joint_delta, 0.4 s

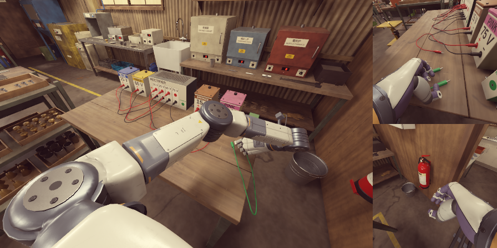R joints 112 66 -88 126 -116 95 -58, 525 -289 302, 42 28 -86, 55 -84 0, 22, tips 15 29 124, 21 65 126, 4 65 125, -12 66 122, -28 68 109. L joints 84 -3 -108 50 -109 111 9, 634 105 27, 41 29 -86, 59 -81 1, 12, tips 17 -28 106, 17 -66 108, 6 -44 74, -10 -40 66, -22 -39 59. Torso joints 667. Base. Head 39 41. Camera 116 52 547, 59 47 -66, 62 -78 0

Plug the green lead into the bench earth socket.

R498501499501498498501499t500500500i500500500m500500500r500500500l500500500 L483487521480478513502500t499500500i499500500m500500499r500500500l500500500 T501 B500500500
